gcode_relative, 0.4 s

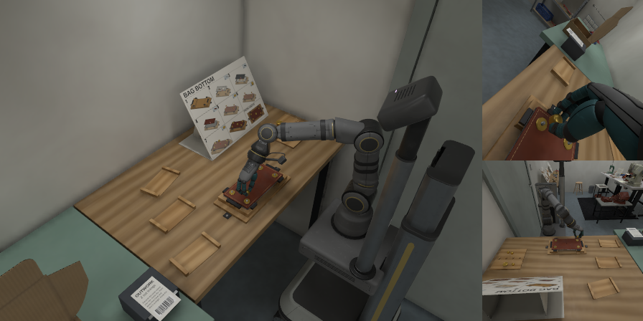R 361 270 87, 0 0 -100, 15 99 0, 10, tips 12 27 104, 20 50 105, 5 49 105. Base. Camera -179 1008 1006, 46 -60 -65, -79 -62 1

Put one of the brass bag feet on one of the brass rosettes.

G91 G1 X0.0 Y0.8 Z-1.6 A0.0 B0.0 C0.0 S0.0
